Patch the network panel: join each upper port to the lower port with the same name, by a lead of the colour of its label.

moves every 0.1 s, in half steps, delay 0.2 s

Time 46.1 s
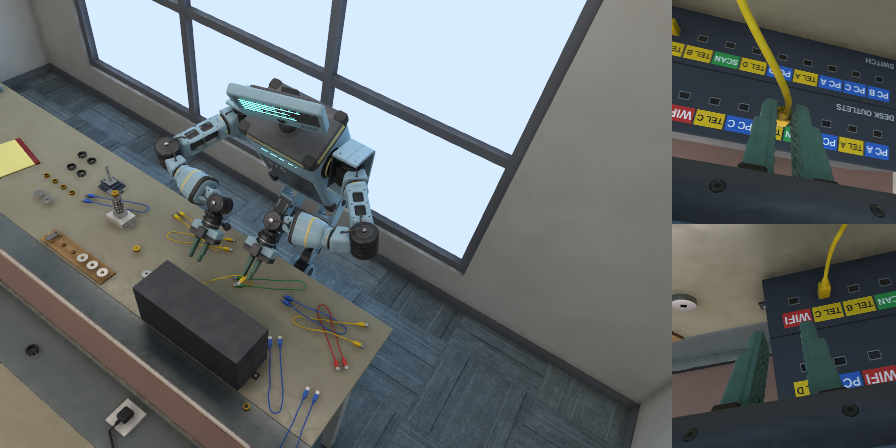C547 R414862539464573443584500446027e380816626 L461854512459570441582500443012e555805517

R439472580503492500500e449476602 L418522504
R440474581501492499500e457478607 L427526480
R442472579503492497500 L446522467499500501500
R442474579504492498500 L470518468
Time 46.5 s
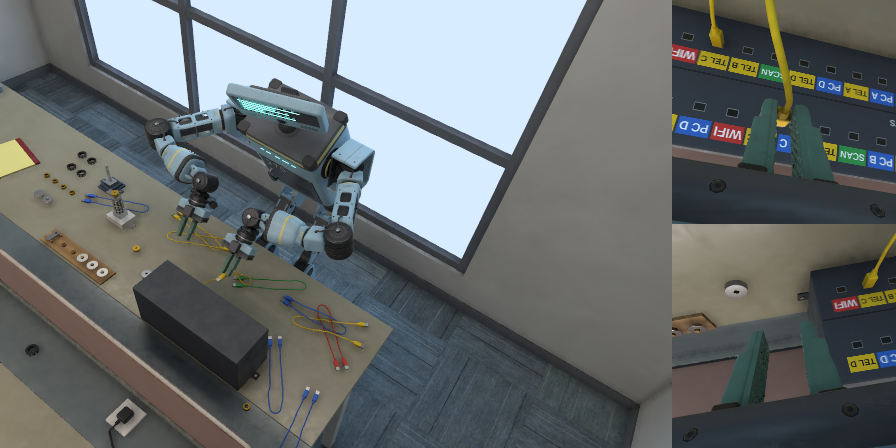C547 R401855557468574441588500452027e369811648 L444858513460570441582500443012e537808518

R444472574503492500500 L486506479
R450476568503492500500 L497502492
R459482554501492499500
R469486540501494499500
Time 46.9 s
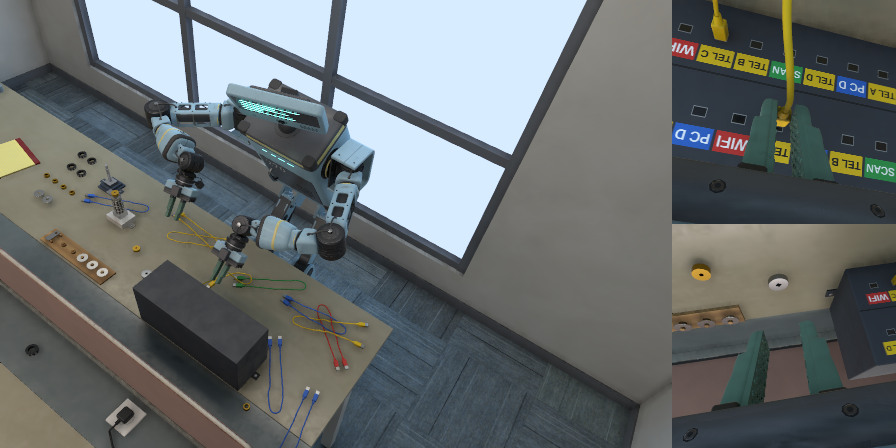C547 R389850574472576441591500458027e365808673 L439861508459569441582500443012e534810518

R483494522
R495498506
hold
hold
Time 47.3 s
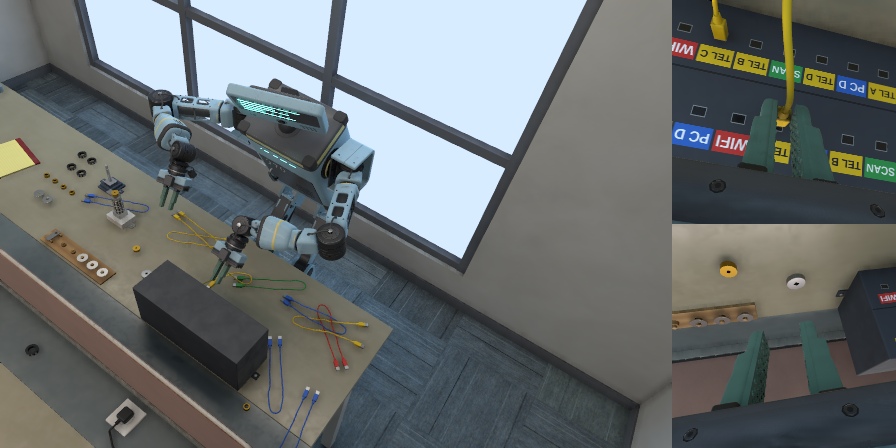C547 R385848579475576441592500460027e365807682 L440861508459569441582500443012e534810518

L497502492
L492504485499498501500
L489504482
L489500482
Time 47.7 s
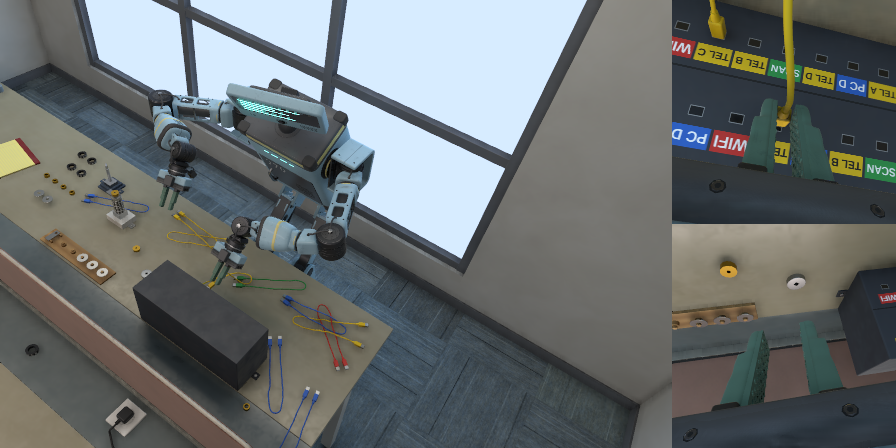C547 R385848579474576441592500460027e365807682 L438861506459569440583500444012e534810519

L489500482
L489500482e493494502
L486500477
L484502470
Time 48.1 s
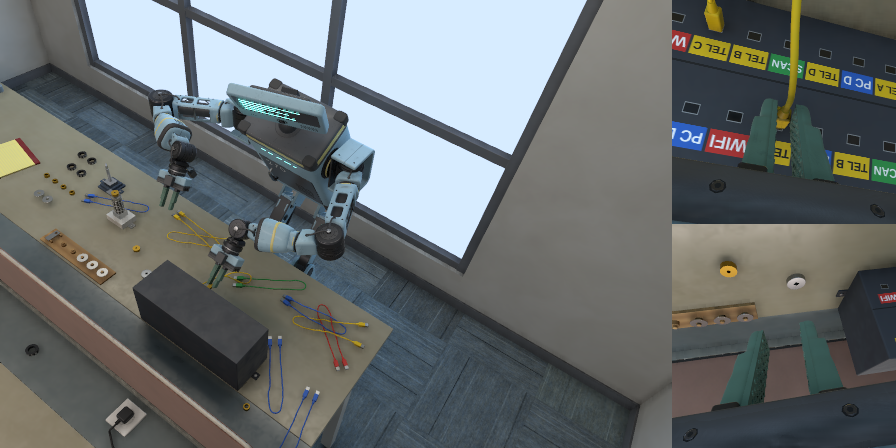C547 R385847580474576441592500460027e365807682 L437861505460569440583500444013e533810519

L484506470497500503500
L481508464
L478510461493498505500
L478514459490498505500
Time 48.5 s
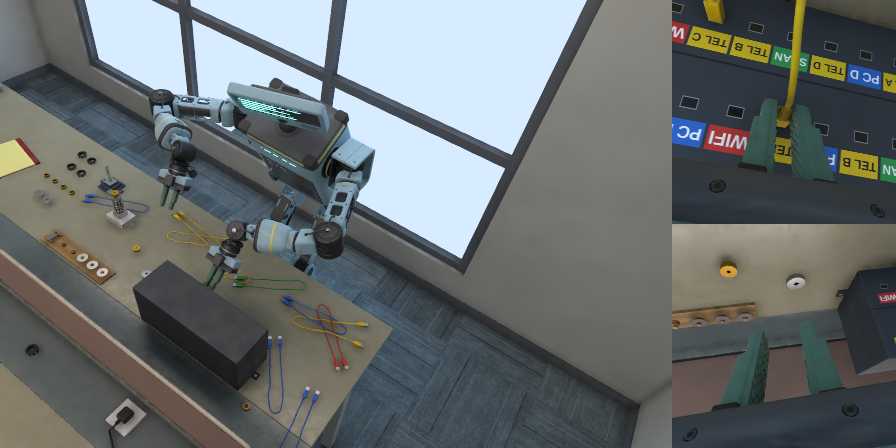C547 R385847580474576441592500460027e365807681 L435861502459569441582500443013e532810519

L483512465497500500500
L483510465506500497500
hold
hold
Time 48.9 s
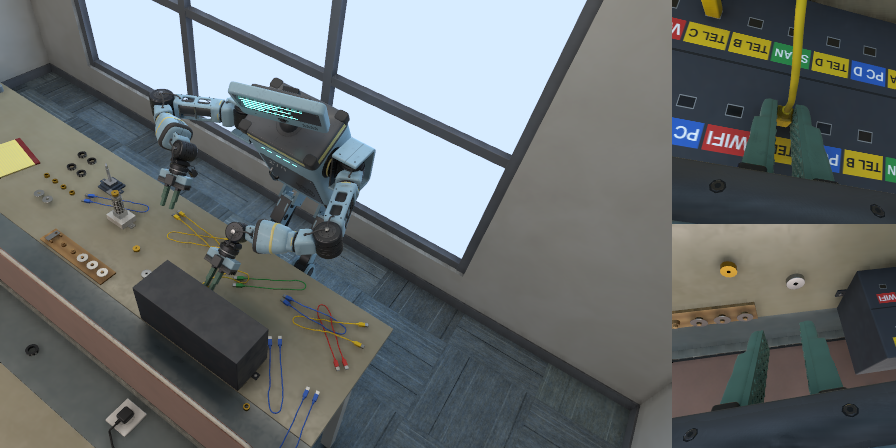C547 R385847580474576441592500460027e365807681 L435861501460570441582500443013e531810519

hold
L481512467489498509500
L481512467484498512500e496512502
L483510465496500504500e493500502
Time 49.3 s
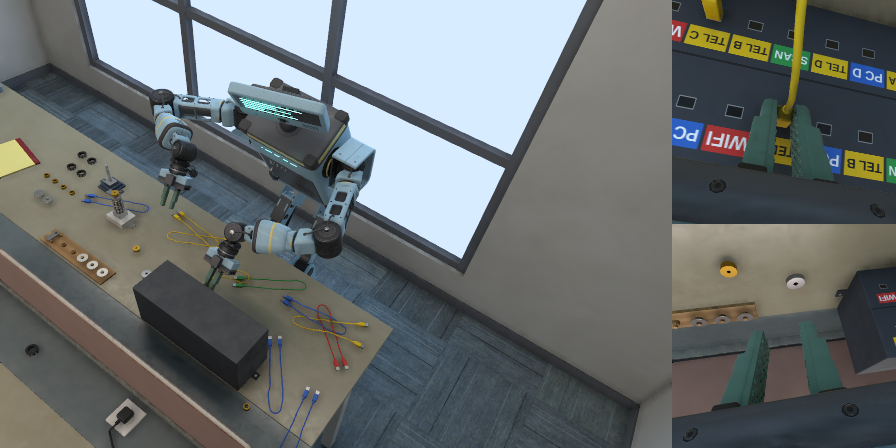C547 R385847580474576441592500460027e365807681 L435861501459569440583500443013e531811519

L484508467510500495500
L483508468504498498500
L483510468493498505500
hold
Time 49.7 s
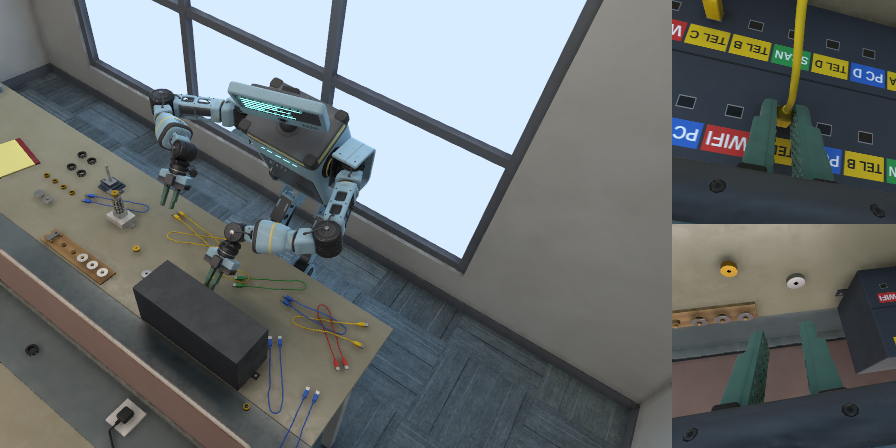C547 R385847580474576441592500460027e365807682 L434861501460571442582500443013e531809519

hold
L492504485497500503500
L499500499499500501500
L500498500500500500500
